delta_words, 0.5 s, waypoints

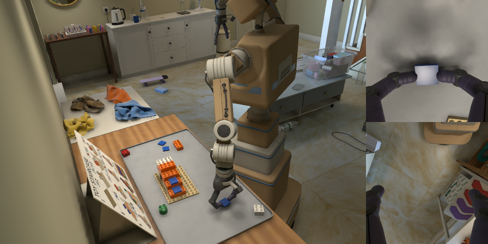R 200 462 1791, 0 100 0, -58 0 -81, 126, tips 0 -74 146, 0 74 147. L 90 803 776, 0 100 0, -83 0 -56, 26, tips 0 21 129, 0 -21 129. Base. Camera 814, -4 50 87, 100 8 0

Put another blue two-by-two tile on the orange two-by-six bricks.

R away 1 tipaway 0i500500500 L left 88 up 60 away 53 cw 5 close 15t500485492i500523487 B501500500
